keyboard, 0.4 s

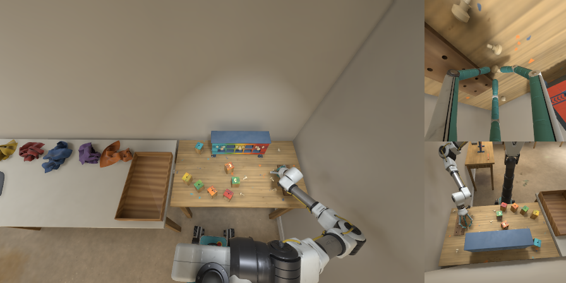R 481 1202 501, 2 90 44, -43 -39 81, 29, tips 0 -21 199, 18 10 199, -18 10 199. Base. Camera 2041, 0 84 55, 100 1 0

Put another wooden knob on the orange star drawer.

> d1 f15 w7
